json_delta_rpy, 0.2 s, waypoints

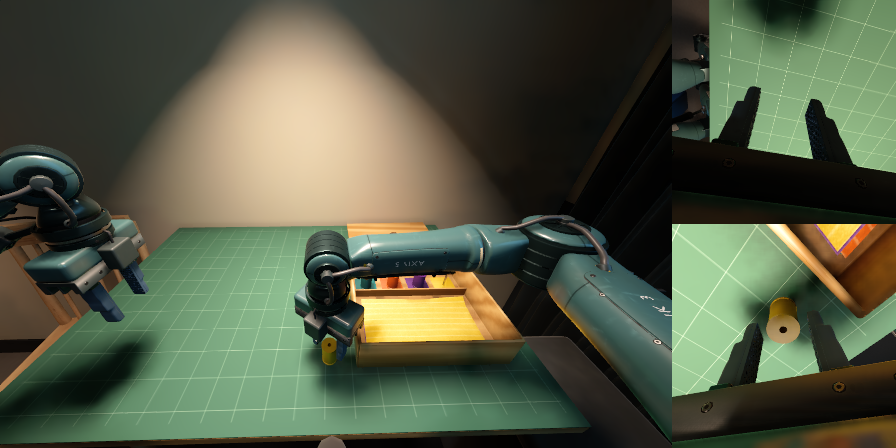R 364 7 848, 0 0 -100, -57 -82 0, 44. L 373 335 966, -1 0 -100, 100 1 -1, 44. Base. Head -1 31. Camera 119 -1 1259, 86 -1 -52, -2 -100 0

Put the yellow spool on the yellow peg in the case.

{"right": {"position": {"x": 0.2, "y": 0.0, "z": -9.5}, "rotation": {"roll": 0.0, "pitch": -0.1, "yaw": 0.0}}, "base": {"forward": 0.1, "left": 0.2, "turn_left": 0.0}}
